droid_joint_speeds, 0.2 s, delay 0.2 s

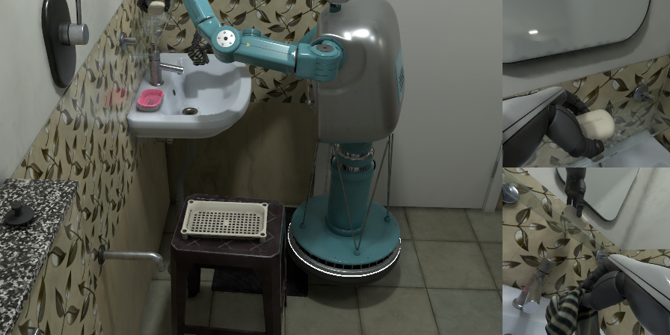R joints 51 10 -46 110 -27 -68 65, 648 -35 945, 74 19 -65, 67 -17 72, 0, tips 12 37 125, 22 48 125, 3 50 127. L joints 107 11 -49 58 48 -79 63, 743 69 1125, 22 -49 -84, -95 -29 -7, 50, tips 15 -12 124, 21 -78 125, 4 -78 125. Torso joints 186. Base. Camera -178 1879 1849, 24 -78 -58, -95 -30 1

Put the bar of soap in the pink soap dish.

[0.00, 0.00, 0.00, 0.00, 0.00, 0.00, 0.00, 1.00, 0.000, 0.000, 0.000, 0.000, 0.000, 0.000, 0.000, 0.000, 0.000, -0.11, 0.39, 0.03, 1.16, 0.10, -0.64, 0.41, 0.63, 0.000, 0.000, 0.000, 0.000, 0.000, 0.000, 0.000, 0.000, 0.000, 0.001, 0.000, 0.000, 0.00]
